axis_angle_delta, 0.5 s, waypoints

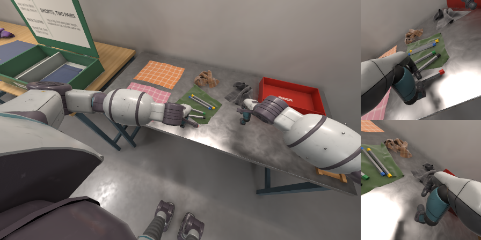R 667 -122 68, 0 0 -100, 99 13 0, 15, tips 24 33 134, 26 83 135, 9 54 93. L 529 169 31, -1 0 -100, -99 -12 1, 1, tips 24 -42 133, 27 -70 136, 9 -56 81. Base. Head 24 57. Camera 156 28 671, 49 22 -84, 41 -91 0

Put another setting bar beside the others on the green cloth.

right position: 0.0 0.0 0.0; rotation: -0.15 -0.55 -0.82 0.2; gripper: 1.5; thumb: 0.0 0.0 0.0; middle: 0.0 0.0 0.0
left position: 2.3 -0.3 0.4; rotation: 0.02 0.02 -1.00 2.8; gripper: 0.0; thumb: 0.1 -0.6 -0.3; index: 0.1 0.5 -0.3; middle: 0.0 0.0 -0.1
head: -0.1 0.0
